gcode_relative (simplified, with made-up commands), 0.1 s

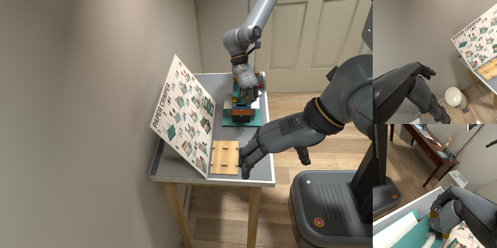R 496 -43 943, 2 -6 -100, -34 94 -6, 17, tips 16 29 123, 25 63 125, 6 62 124, -13 41 58. L 479 427 1158, 0 -1 -100, -100 -1 0, 96, tips 17 13 122, 29 -106 123, 6 -107 125, -18 -107 121. Base. Camera 563 774 1609, 17 -70 -69, -99 -10 -14

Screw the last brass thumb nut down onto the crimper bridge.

T1 G91 G1 X-0.2 Y-0.3 Z0.0 A0.8 B0.3 C-8.4 S2.7
T1 M100 (thumb) -0.1 1.2 -0.4
T1 M100 (ring) -0.1 0.8 -0.9
